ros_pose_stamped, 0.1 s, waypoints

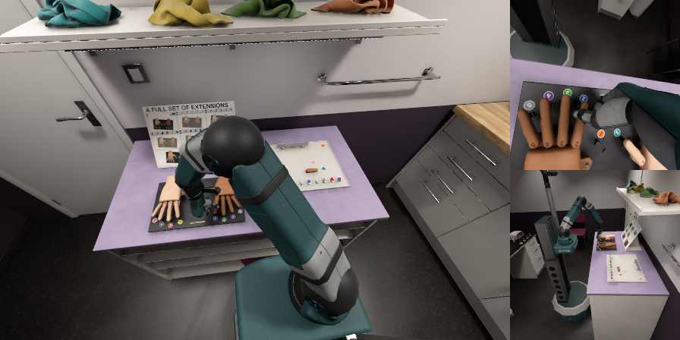R 424 287 53, 48 -37 -80, -61 51 -60, 0, tips 45 40 122, 21 50 122, 6 40 64. Base. Head -9 52. Camera 14 162 781, 61 -9 -78, -15 -99 0
pose: {position: {x: 0.4238, y: 0.2868, z: 0.0535}, orientation: {x: -0.402, y: 0.858, z: -0.285, w: 0.143}}
gripper: {position: 0.0000}
thumb: {thumb_x: 0.0452, thumb_y: 0.0397, thumb_z: 0.1222}
index: {index_x: 0.0214, index_y: 0.0502, index_z: 0.1220}
middle: {middle_x: 0.0059, middle_y: 0.0400, middle_z: 0.0635}
base: {forward: 0.0000, left: 0.0000, turn_left: 0.000}
head: {pan: -0.151, tilt: 0.902}

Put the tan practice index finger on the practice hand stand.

pose: {position: {x: 0.4234, y: 0.2879, z: 0.0516}, orientation: {x: -0.406, y: 0.857, z: -0.281, w: 0.145}}
thumb: {thumb_x: 0.0403, thumb_y: 0.0418, thumb_z: 0.1228}
index: {index_x: 0.0206, index_y: 0.0482, index_z: 0.1215}
base: {forward: 0.0002, left: 0.0000, turn_left: 0.000}
head: {pan: -0.148, tilt: 0.901}
